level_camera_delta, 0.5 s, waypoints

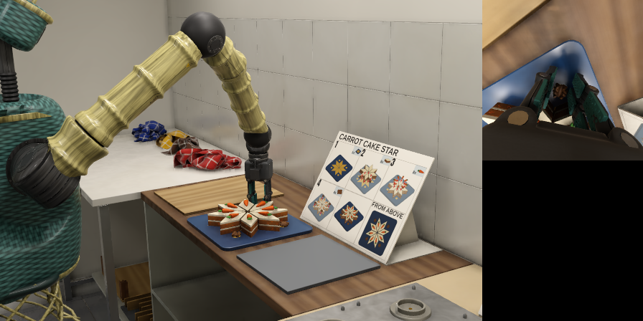R 37 645 1947, 0 100 1, 95 0 -31, 31. Base. Camera 677, -1 25 97, 100 4 0

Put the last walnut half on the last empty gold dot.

R501440503500500500500 B500500500
